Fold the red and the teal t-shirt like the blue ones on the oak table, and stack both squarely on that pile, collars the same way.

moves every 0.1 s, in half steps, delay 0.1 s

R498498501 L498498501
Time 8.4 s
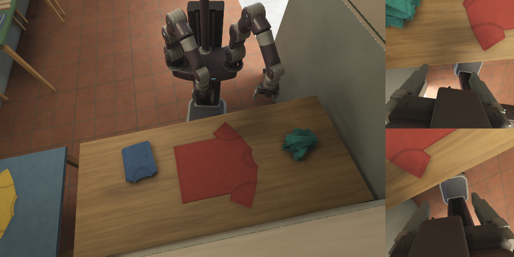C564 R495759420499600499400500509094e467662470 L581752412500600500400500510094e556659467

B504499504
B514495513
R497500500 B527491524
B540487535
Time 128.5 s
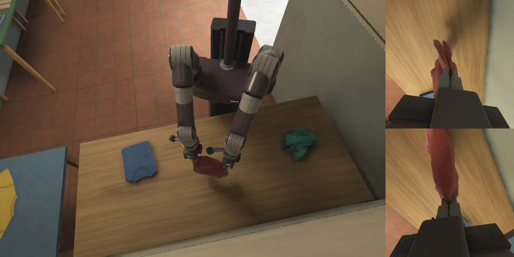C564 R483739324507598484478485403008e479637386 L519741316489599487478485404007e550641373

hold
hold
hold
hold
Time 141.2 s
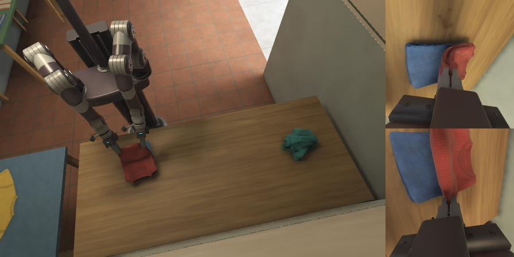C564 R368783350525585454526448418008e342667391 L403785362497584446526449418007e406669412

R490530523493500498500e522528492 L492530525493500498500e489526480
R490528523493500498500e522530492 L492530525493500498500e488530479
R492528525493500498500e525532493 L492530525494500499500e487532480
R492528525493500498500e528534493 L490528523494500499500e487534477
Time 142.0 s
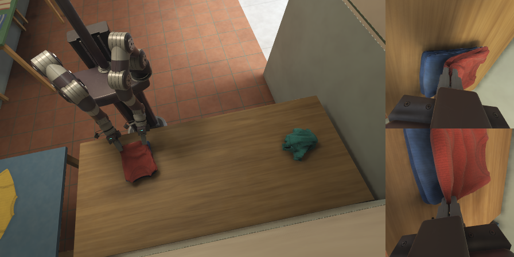C564 R365797359527581448525442423008e352681388 L400798371499580439525442423007e400682403

R494522515 L494522515497500500500
R494522512497498500500 L494522512497500500500
R496514508 L496514508
hold
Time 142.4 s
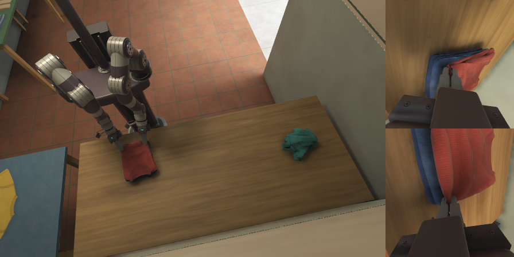C564 R364802362528579446525440424008e355688388 L399804374499578438525440424007e398689402

R498498504 L500500503
hold
hold
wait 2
R498500501 L502500499
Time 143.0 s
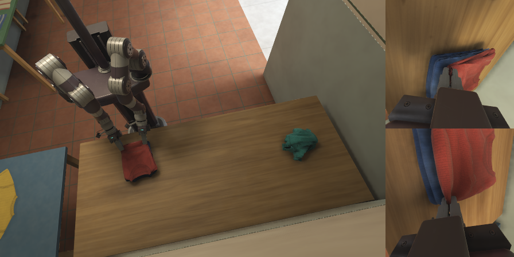C564 R364802362528579446525440424008e355688388 L399804374499578438525440424007e398690402

hold
L500500500
hold
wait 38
R498500504e511502494 L498500504e496502488
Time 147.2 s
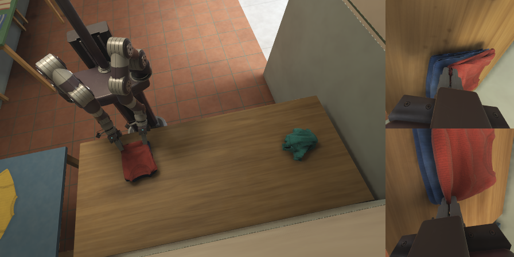C564 R364802362528579446525440424008e355688388 L399804373499578438525440424007e398690402

R498502510503500500500e513502494 L498502510503500500500e496502485
R496502511504500502500e509500498 L496502511504500502500e497500490
R496500511504500502500e501498502 L496502511e497500493
R496500508
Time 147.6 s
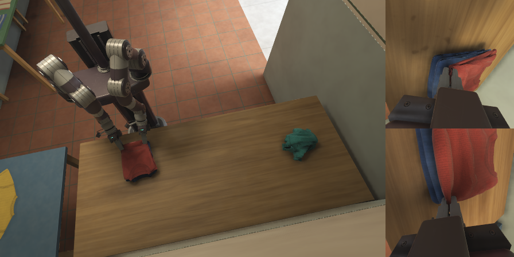C564 R363803364527581447525441423008e357689387 L399804375498579439525441423007e397690400

hold
hold
L500500503503500500500
hold
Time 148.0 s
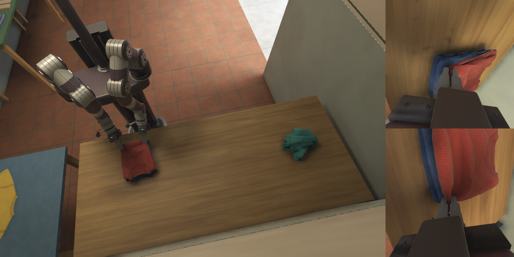C564 R363803364527581448525442423008e356688388 L398804375498579439525441423007e397690399

L500498503500500500500
hold
hold
L498500501
R500498503500500500526 L498500501500500500527
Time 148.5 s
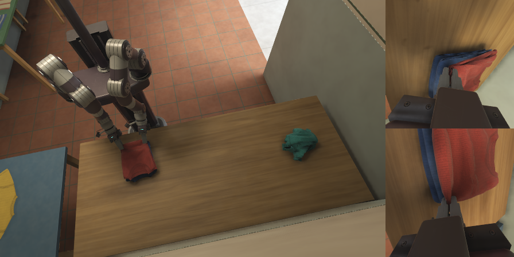C564 R363803364527581448525442423008e356688388 L398804375498580439525442423007e397690399

R498496504503500500500 L498498504503500500500
R498494507504500502525 L498494507506500501529
R498488510507500502500 L496488508508500504500
R496484511510500502500 L496484511511500504500
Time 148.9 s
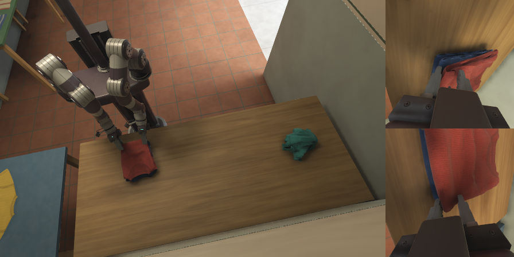C564 R363803365526582449526443422036e356687388 L398804376498581441525443422036e397689399

R496490508507500502500 L498488510
hold
R501498502
hold
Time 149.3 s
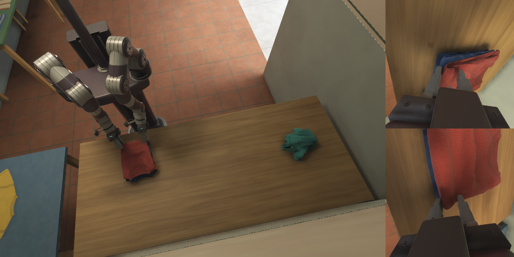C564 R362801366525585453526448419036e356684387 L398802378497584445526448419036e398685399

B499499500
B491500500
L498498501 B478500500
B469501501
B471501501
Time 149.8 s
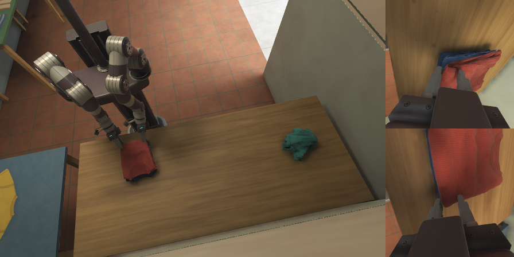C564 R362801368525585454526448419036e354683391 L397802379497584446526448419036e396685403

B484500500
hold
hold
hold
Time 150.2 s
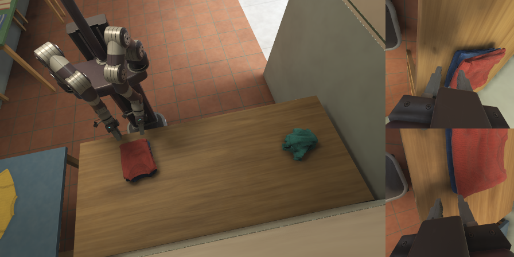C564 R358800380526584453526447420036e352683399 L393801391497583444526447419036e394685411

hold
hold
hold
hold
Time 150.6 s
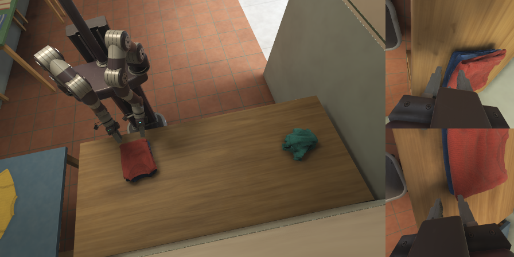C564 R359801378525585454526448419036e352683399 L394802389497584445526448419036e394685411

hold
hold
R513482494509512495504 L507480487504510492503
R525464490515522490509 L512460477509518485504
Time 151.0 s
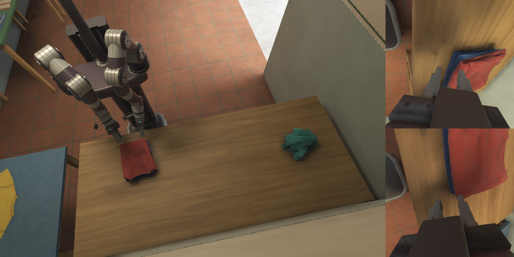C564 R359801378525585453526448419036e352683399 L394802389497584445526448419036e394685411

R530462489520526489500 L516460475512522483500
R527468489520526489504 L517466473512522483503
R526470487518526491500 L520468474510522484500
R526472487518526493504 L521470475510524484500
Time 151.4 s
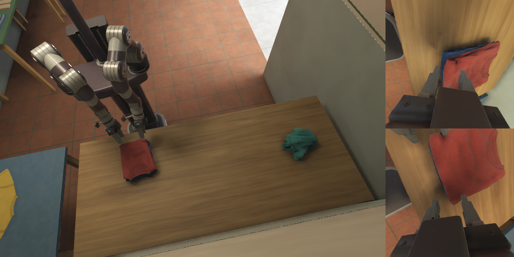C564 R364794375524588460510456411049e351673398 L397795384499587451509451413043e398674410

R524472488518526493500 L521470478512524486500
R522472490518526493504 L522468480512524486505
R521472491518526493500 L523468481512524486500
R520470489516526495504 L523468484511524488500
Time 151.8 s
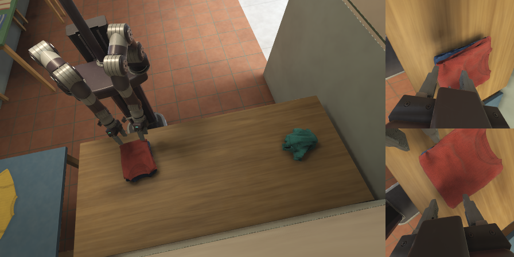C564 R370787372522592468486471405057e349665398 L402788377501591459485460410048e402666410

R515468490515526496500 L524468486511524488500
R514468492515528496504 L527466489511524488505
R512468493516526497500 L525466493511524488500
R511466491516526497505 L526466494511526491500
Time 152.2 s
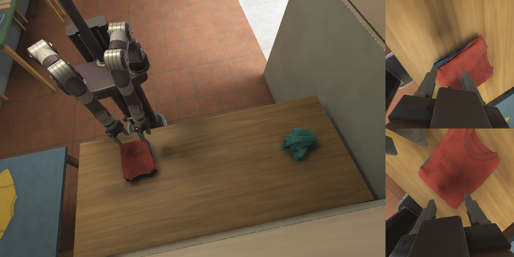C564 R373780369519595475465483408065e348659398 L408781374502594467464470412053e405659411

R508466491514526499500 L526464494512526493500
R507466492513526500504 L529464497512526493504
R504464492513528500500 L530464502512526493500
R502462493512528503504 L531462503512526493503
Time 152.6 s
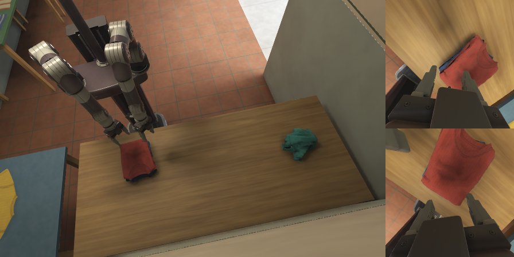C564 R375773367517597483447494415074e349652395 L413773372503597475445481419057e409653413

R499464496511526504500 L531462506511526494500
R498466497510524502504 L527464509509526495500
R496464498510526502500 L524462511510526497500
R493462498511528504504e493486503 L524458514512526496505e516464495
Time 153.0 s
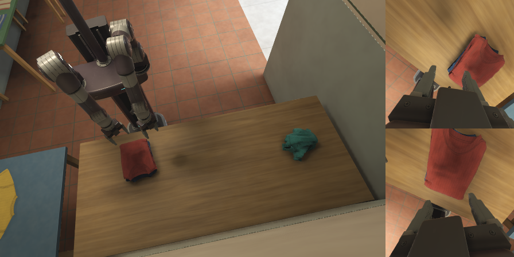C564 R376765365512599489431500428082e352643390 L420765373503598482429489430060e412647416

R490458498509526505500 L525458516513526497500
R488456497509528505504 L527458517512526498500
R486458498509528505500 L526458520512526498500
R487456500508528507504 L526454523512528498505
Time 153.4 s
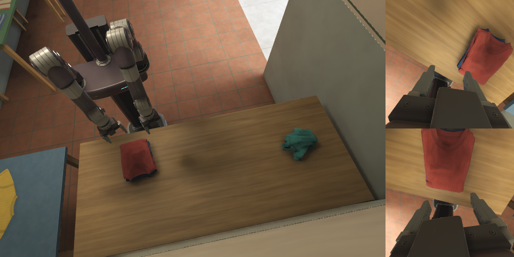C564 R373756364507600494417503445090e349637392 L426756376501600491416496446065e415640418

R484456503506528508500 L524454527511528501500
R481456502506528508500 L521456527511526501500
R487470503505518506500 L514470517507518499500
R496488501502506503500 L503488507
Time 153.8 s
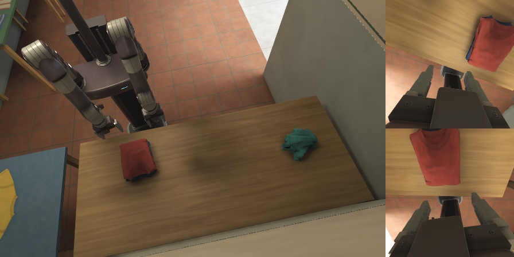C564 R370746365501600499407501464094e344632396 L432747381500600498407499464070e417635424

hold
hold
hold
B500502500
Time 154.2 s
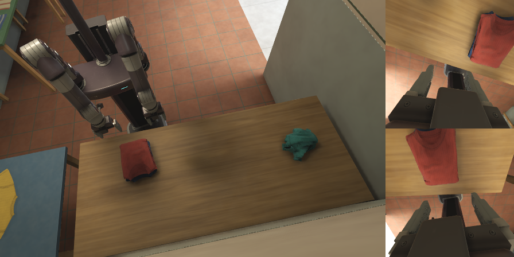C564 R370745364500600500406500467094e344632396 L433745381500600500405500467070e417634424

B501506499
B503512499
B504518498
B505523497
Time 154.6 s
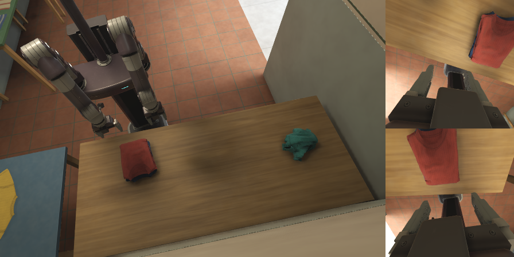C564 R371745365500600500406500467094e346632396 L434745382501600500405501467070e419634425

B507528497
B508533497
B509537496
R500498503 B510542495
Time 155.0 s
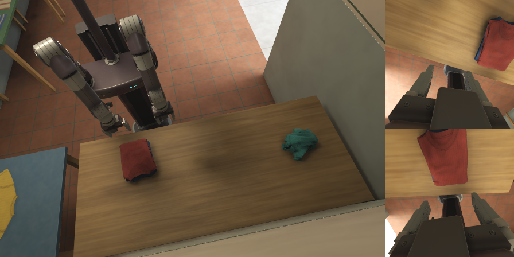C564 R383745366500600500405500468094e358632398 L446745382500600500405500468070e431634425

B511547495
B512551495
B513554494
B513557493
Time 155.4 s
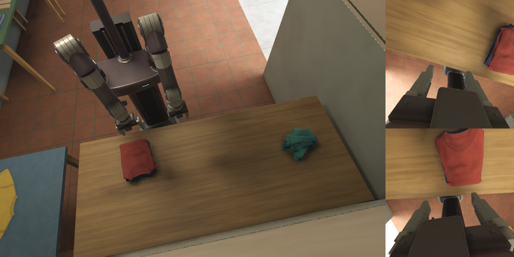C564 R403745367500600500405500469094e378632400 L466745383501600500405500470070e452634426

B514560493
B515563493
B515565493
B516567493
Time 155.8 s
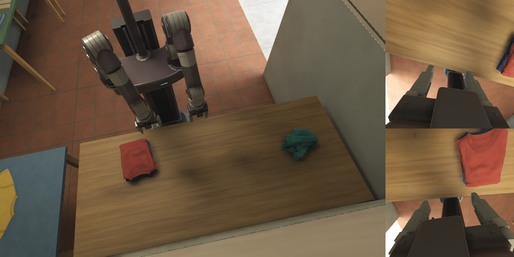C564 R425745369500600500404500471094e404632402 L488745383500600500404500471070e478634427

B517569493
B516569493
B517571492
B517571492
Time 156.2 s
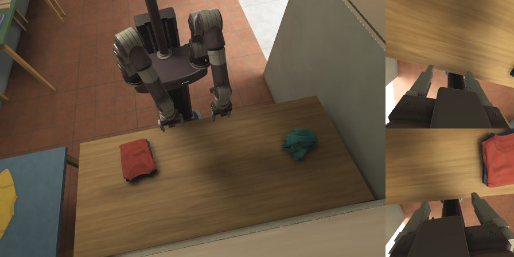C564 R454745370500600500404500473094e434632404 L518745383500600500404500473070e509634427

B517570492
B516569493
B516568493
B516567493
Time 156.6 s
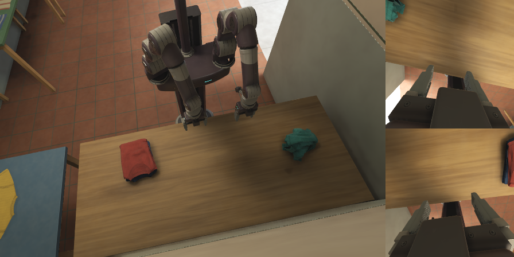C564 R488745371500600500403500476094e465632405 L552745382500600500403500476070e540634426

B516565493
B515563493
B514560493
B514558493
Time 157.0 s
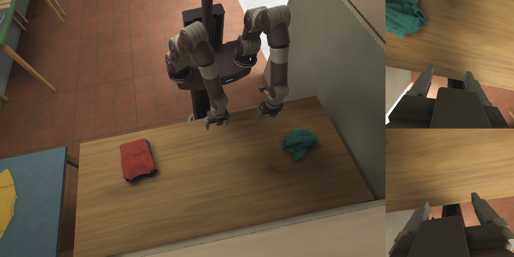C564 R516745371499600500402499478094e493632405 L580745380500600500402500478070e569634425

B513554494
B511550495
B511546495
L495496504500500500500 B510542495
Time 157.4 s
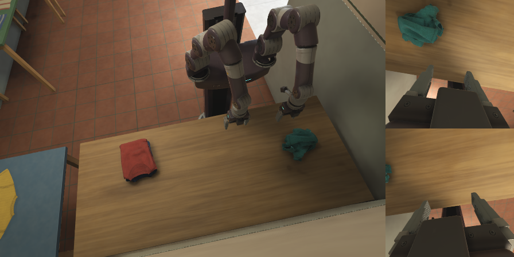C564 R536745370499600500402499480094e517632405 L601745379500600500402500480070e593634424

L496498501 B509538496
B508533496
B506528497
B505523498
